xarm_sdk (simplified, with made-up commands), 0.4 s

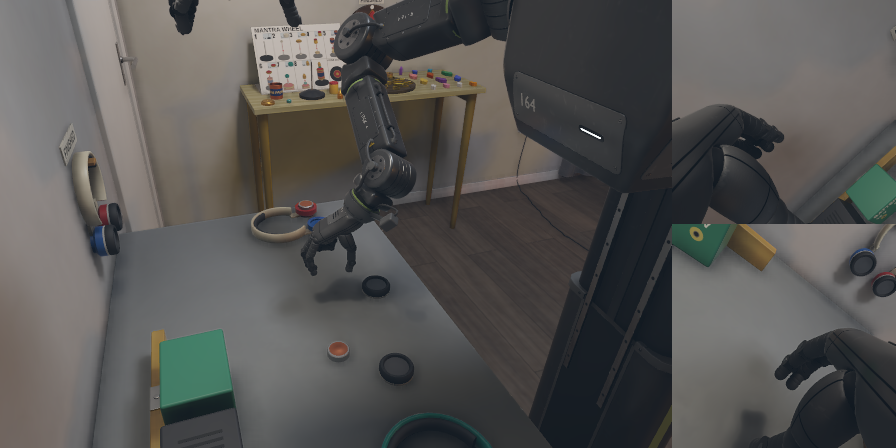R 347 -220 86, -1 0 -100, 98 -19 -1, 50, tips 12 8 105, 20 70 105, 6 70 105, -8 34 55, -18 33 50. L 474 -30 528, 0 0 -100, -100 0 0, 81, tips 13 10 103, 18 -89 104, 3 -90 105, -11 -90 102, -24 -88 86. Base. Camera 495 452 587, -20 -84 -51, -97 23 0
right.set_servo_cartesian([346.8, -220.3, 86.4, -179.7, 0.3, 79.0])
right.set_gripper_position(526)
right.move_thumb(12.1, 7.7, 104.7)
right.move_index(20.1, 70.2, 105.3)
right.move_middle(5.7, 70.1, 105.3)
right.move_ring(-8.2, 33.7, 55.5)
right.move_little(-18.0, 32.9, 49.9)
left.set_servo_cartesian([473.8, -29.7, 527.8, 179.9, 0.1, -89.9])
left.set_gripper_position(850)
left.move_thumb(12.6, 10.3, 103.3)
left.move_index(17.7, -89.0, 104.3)
left.move_middle(3.3, -89.5, 105.2)
left.move_ring(-10.5, -90.1, 102.1)
left.move_little(-23.7, -87.9, 85.7)
base.move(0.0, 0.0, 0.0)

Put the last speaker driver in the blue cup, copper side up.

right.set_servo_cartesian([359.2, -115.1, 80.0, -179.7, -0.1, 96.6])
right.set_gripper_position(522)
right.move_thumb(12.2, 7.8, 104.7)
right.move_index(20.1, 70.0, 105.2)
right.move_middle(5.7, 70.1, 105.2)
right.move_ring(-8.0, 33.8, 55.5)
right.move_little(-17.8, 32.9, 50.0)
left.set_servo_cartesian([473.5, -29.2, 527.9, 179.9, 0.1, -89.9])
base.move(0.0, -0.1, 0.0)
